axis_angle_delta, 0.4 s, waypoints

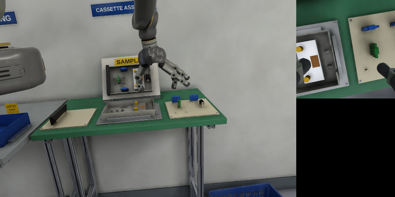R 626 95 110, 20 7 -98, 62 -78 8, 118, tips 0 -74 176, 30 124 157, 0 67 178, -30 125 157. Base. Camera 48 -560 338, 59 75 -31, 76 -64 -8

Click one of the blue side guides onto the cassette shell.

position: 6.7 -2.3 -0.7; rotation: 0.37 -0.75 0.55 10.2; gripper: 9.0; thumb: 0.0 1.2 0.0; index: 0.0 0.0 0.0; middle: 0.0 -1.9 0.0; ring: 0.0 0.0 0.0
base: 0.0 0.0 0.0
